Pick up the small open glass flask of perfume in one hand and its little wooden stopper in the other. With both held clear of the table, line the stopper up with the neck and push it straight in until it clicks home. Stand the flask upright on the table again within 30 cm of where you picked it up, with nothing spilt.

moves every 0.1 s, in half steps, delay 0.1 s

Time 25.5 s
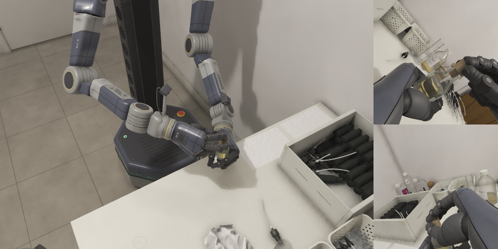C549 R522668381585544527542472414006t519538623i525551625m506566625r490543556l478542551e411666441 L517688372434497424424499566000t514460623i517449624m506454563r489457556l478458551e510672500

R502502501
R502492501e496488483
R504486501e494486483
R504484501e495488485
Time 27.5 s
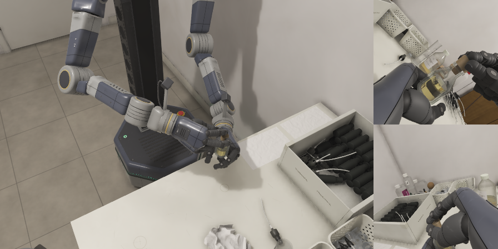C549 R523663380584546527543474414006t517536624i523548625m506566626r490543556l478542551e409663437 L517685371434499425425500566019t515477624i516430625m506456566r490458559l478460554e511672500

R500496504 Lm500500506l500500503
R500488504 Lt500502500r500500502l500500502
R499474502 Lm500501505r500500502
R489456496
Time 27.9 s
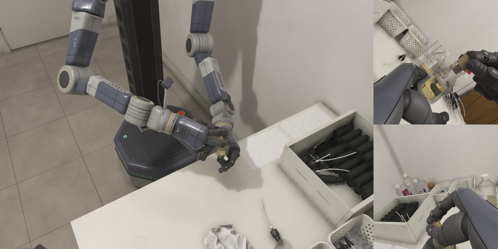C549 R523662380584547527543474414006t517536624i523549624m506566626r490543556l478542551e409662437 L517685371434499425425500566031t515485625i515421625m506456572r490459563l478460557e511672500

R474450485 L502498505r500500502l501500501
R455478472499500497500 L507498516l501500501
R441518464497500497500t502513495m500490496 L516498526
R441548464495500496500t502515494i500497499m500489495e495518524 L522498532
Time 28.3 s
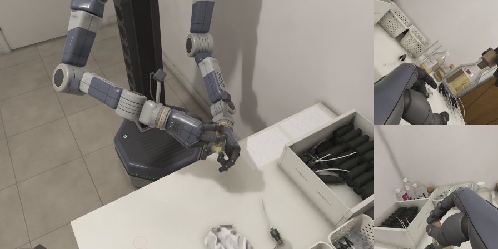C549 R517655376584546527542473414006t517536624i523549624m506566626r490543556l478542551e406660435 L517685372434499425425500566031t515485624i515421625m506457574r490459565l479460559e511673501

R448564469t502516493i499497499m500488495 L521498534
R453572471497500497500 L513498522
R457572472495500496500t502516494i499496499m500487495 L505498509
R465568480
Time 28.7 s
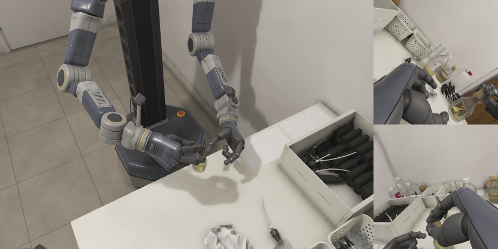C549 R505668368586544526542470414005t518537623i523549624m506566626r490543556l478542551e407665441 L521685378434499424424500566031t515485624i515421625m506457574r490459565l479460559e513675507

R474564485
R484556492497500501500
R493550497
R497540501
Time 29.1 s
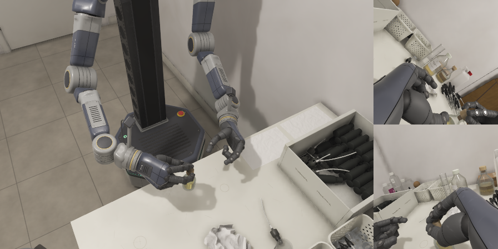C549 R499683364586544525541467415005t518537623i524548625m506566626r490543556l478542551e410667442 L521685378434499425425500566031t515485624i515421625m506457574r490459565l479460559e513675507

R499530502
R499520502
R501510503
hold
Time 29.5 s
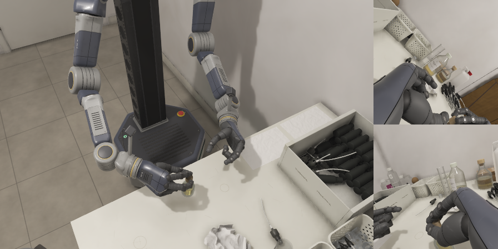C549 R498690363586544525541467415005t518537623i524548625m506566626r490543556l478542551e413667442 L521685378434499425425500566031t515485624i515421625m506457574r490459565l479460559e513675507

hold
R499500502t501512495i499498499m500490496e496496494
Rt500504499i500499500m500497499
Rt500499500i500501500m500501500
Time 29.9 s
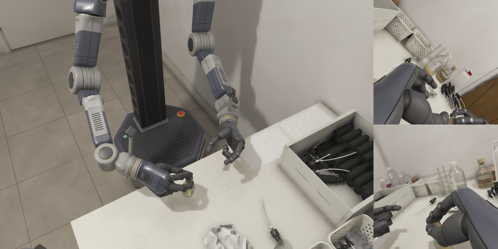C549 R498691364586544525541467415005t519537623i524548625m506566626r490543556l478542551e413667442 L521685378434499425425500566031t515485624i515421625m506457574r490459565l479460559e513675507

Rt500498500i500502500m500502500
Rt500497500i500504500m500503500
Rt500496500i500505500m500504500
Rt498488500i501522500m500512499r500498504l501498503
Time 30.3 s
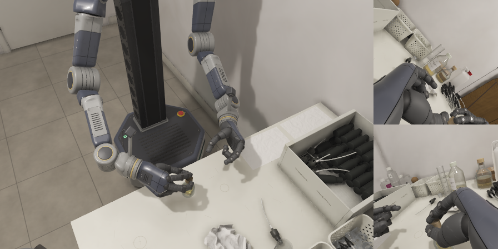C549 R498691363586544525541467415010t518535624i524550625m506569626r490543556l478542551e412667442 L521685378434499425425500566031t515485624i515421625m506457574r490459565l479460559e513675507

Rt498480500i499535498m500521498l500499503
R499492502t497479501i499534498m500519499r500498507l500499504
R493482502i499518500m500509500r500500504l500499502
R480468496i500503501m500498500r500500503l501497504
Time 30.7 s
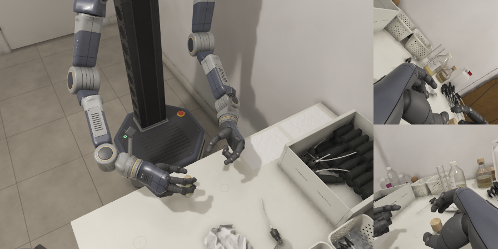C549 R498690363586544525541467415058t516514624i523585624m506589625r490541561l478541554e412667442 L521685378434499425425500566031t515485624i515421625m506457574r490459565l479460559e513675507

R467458491m500495500r500500502l501498503
R456454487m500496500r500500502l501499503
R448456484r500500502
R452462485r500500502
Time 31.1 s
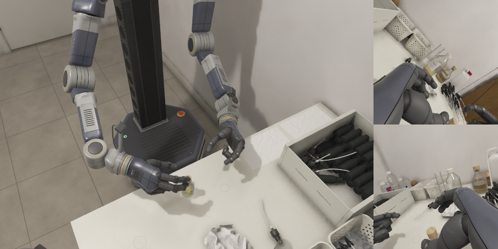C549 R489682361586544525541467415060t515510625i524585625m506585625r490541564l479538558e407665441 L521685378434499425425500566031t515485624i515421625m506457574r490459565l479460559e513675507

R463470490l500500501e481484488
R476480495r500499501e487488490
R486488497e494494493
R494494500l500501501e498496495 L501498503
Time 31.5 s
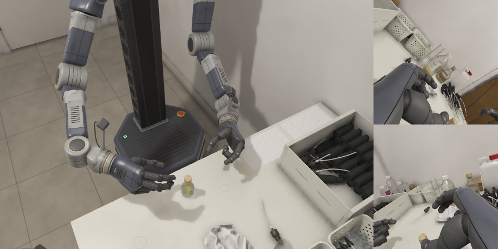C549 R482676358586544525541467415060t515510625i524585625m506585625r490541566l479538559e403663440 L521685378434499425425500566031t515485624i515421625m506457574r490459565l479460559e513675507

hold
hold
hold
hold
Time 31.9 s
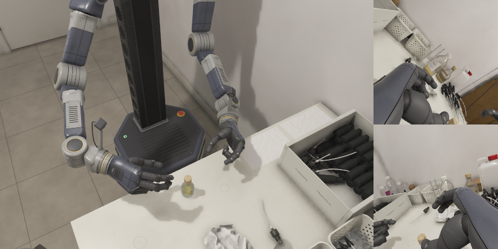C549 R481676358586544525541467415060t515510625i524585625m506585625r490540566l479539560e403663440 L521685378434499425425500566031t515485624i515421625m506457574r490459565l479460559e513675507

hold
hold
hold
hold
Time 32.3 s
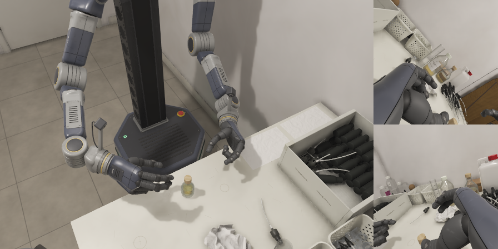C549 R481676358586544525541467415060t515510625i524585625m506585625r490540566l479539560e403663440 L521685378434499425425500566031t515485624i515421625m506457574r490459565l479460559e513675507

hold
hold
hold
hold
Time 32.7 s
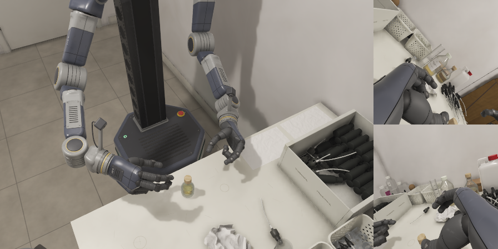C549 R481676358586544525541467415060t515510625i524585625m506585625r490540566l479539560e403663440 L521685378434499425425500566031t515485624i515421625m506457574r490459565l479460559e513675507

hold
hold
hold
hold
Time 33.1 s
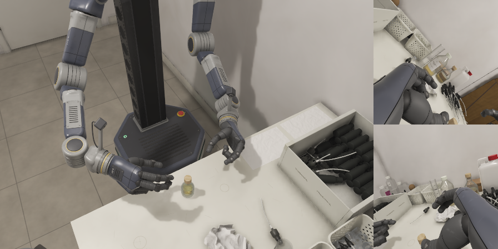C549 R481676358586544525541467415060t515510625i524585625m506585625r490540566l479539560e403663440 L521685378434499425425500566031t515485624i515421625m506457574r490459565l479460559e513675507

done
